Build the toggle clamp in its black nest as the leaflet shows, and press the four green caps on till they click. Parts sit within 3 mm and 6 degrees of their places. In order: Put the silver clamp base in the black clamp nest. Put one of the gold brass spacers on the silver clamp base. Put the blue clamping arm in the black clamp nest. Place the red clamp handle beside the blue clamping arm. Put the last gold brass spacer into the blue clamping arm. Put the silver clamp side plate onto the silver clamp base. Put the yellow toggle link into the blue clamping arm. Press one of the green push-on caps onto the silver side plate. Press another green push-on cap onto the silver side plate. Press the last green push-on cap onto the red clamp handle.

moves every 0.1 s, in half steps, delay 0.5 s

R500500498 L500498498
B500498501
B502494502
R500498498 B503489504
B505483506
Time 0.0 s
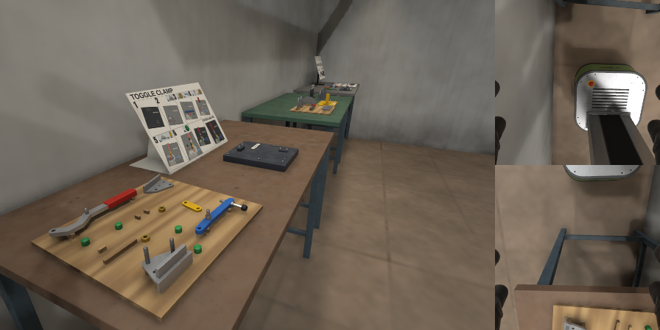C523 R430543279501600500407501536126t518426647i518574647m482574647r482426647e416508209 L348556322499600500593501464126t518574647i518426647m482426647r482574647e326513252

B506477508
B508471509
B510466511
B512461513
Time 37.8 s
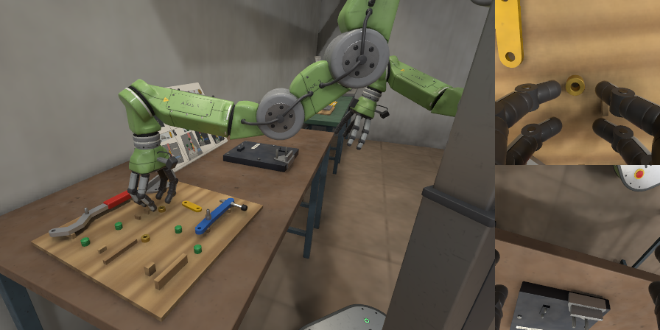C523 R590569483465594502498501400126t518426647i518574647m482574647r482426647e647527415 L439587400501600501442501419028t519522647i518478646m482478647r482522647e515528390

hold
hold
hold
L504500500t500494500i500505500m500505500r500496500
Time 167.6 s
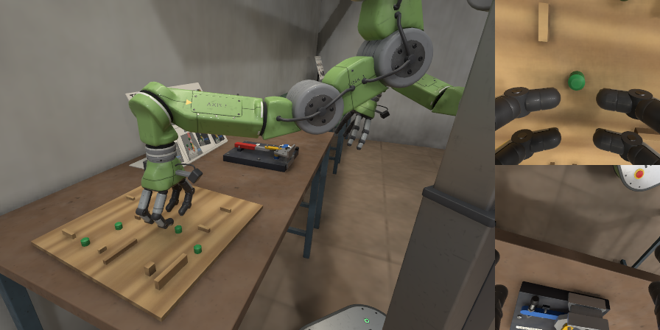C523 R590568483465594502498501400126t518426647i518574647m482574647r482426647e648526415 L454587378501600501460501409026t519521631i518479631m482479631r482521631e530523384

L502498500500502500500
L504498500
hold
hold
L502500500
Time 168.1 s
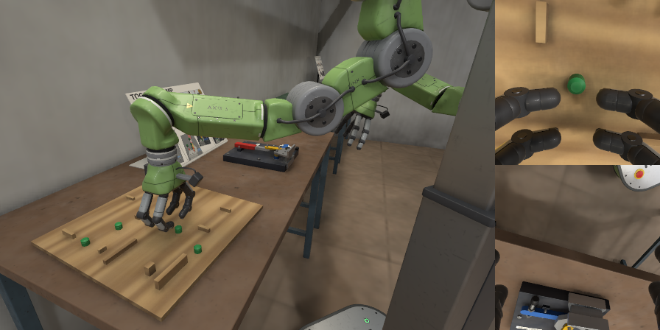C523 R590568483465594502498501400126t518426647i518574647m482574647r482426647e648526415 L454588379501600501460501409026t519521631i518479631m482479631r482521631e530524384

hold
hold
L502502500
L502506500
L502510500
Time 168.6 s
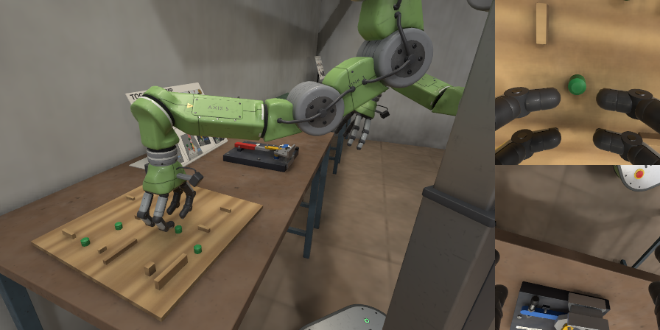C523 R590568483465594502498501400126t518426647i518574647m482574647r482426647e648526415 L454588379501600501459501409026t519521631i518479631m482479631r482521631e531524384

L500512502
L502514500
L502514498
L502510498
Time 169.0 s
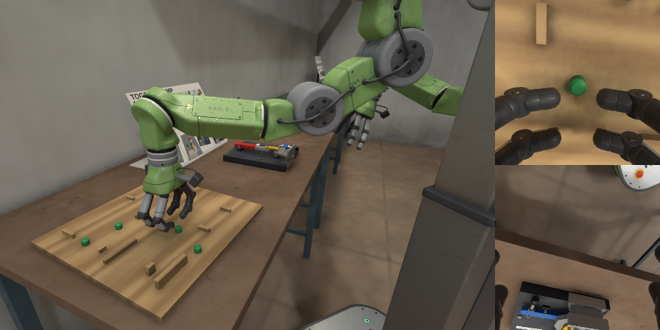C523 R590568483465594502498501400126t518426647i518574647m482574647r482426647e648526415 L454589379501600501459501409026t519521631i518479631m482479631r482521631e531524384

L500506500
L502502500
hold
hold
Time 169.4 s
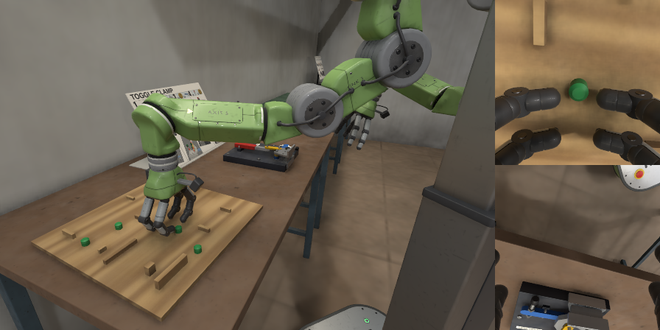C523 R590568483465594502498501400126t518426647i518574647m482574647r482426647e648526415 L454592379501600501459501409026t519521631i518479631m482479631r482521631e530525384

Lt500494500i500505500m500505500r500495500
hold
Li500505500m500505500r500495500
Lt500497500i500505500m500505500r500495500
Li500505500m500505500r500495500
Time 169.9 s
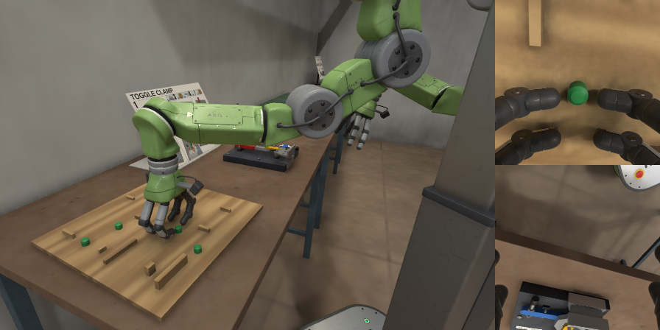C523 R590568483465594502498501400126t518426647i518574647m482574647r482426647e648526415 L454593379501600501459501409026t519521631i518479631m482479631r482521631e530525384

Lt500497500i500505500m500505500r500495500
Lt500502500i500499500m500505500r500495500
Lt500502499m500505500r500495500
Li500499499m500505500r500495500
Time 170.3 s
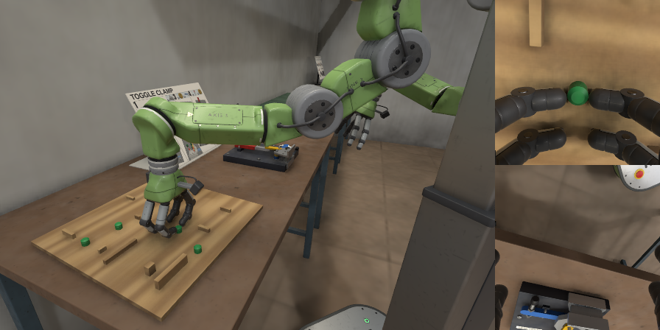C523 R590568483465594502498501400126t518426647i518574647m482574647r482426647e648526415 L454593379501600501459501409015t519515631i518484631m482484631r482516631e530525384

Lm500505500r500495500
Lt500497499i500503498m500502498r500498498
Lt500494498i500507497m500504496r500495496
Lt500494500i500504500m500503499r500497499
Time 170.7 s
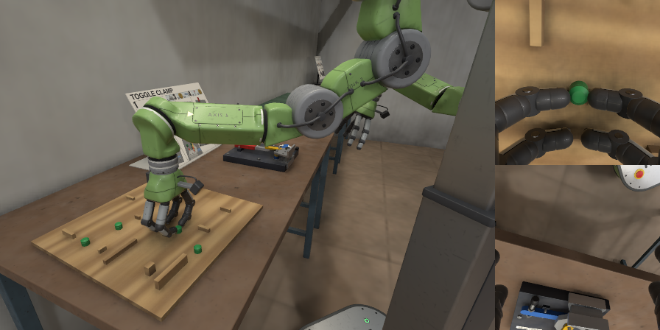C523 R590568483465594502498501400126t518426647i518574647m482574647r482426647e648526415 L454593379501600501459501409013t519515631i518486631m482490631r482510631e530525384

Lt500499500i500501500m500502500r500498500
Lt500497499i500504498m500505498r500495498
hold
Lt500496498i500505498m500507497r500493497
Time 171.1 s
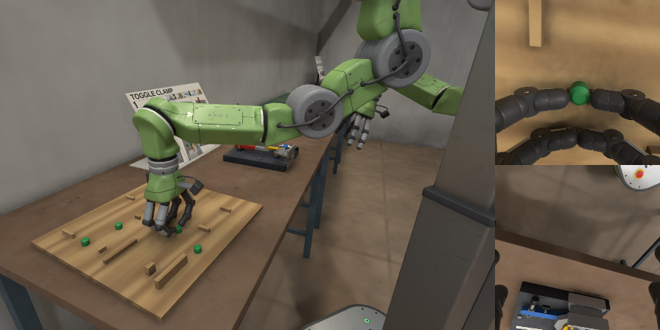C523 R590568483465594502498501400126t518426647i518574647m482574647r482426647e648526415 L454593379501600501459501409013t519515630i518486630m482493630r482507631e530525384

Lm500506497r500494497
hold
hold
hold
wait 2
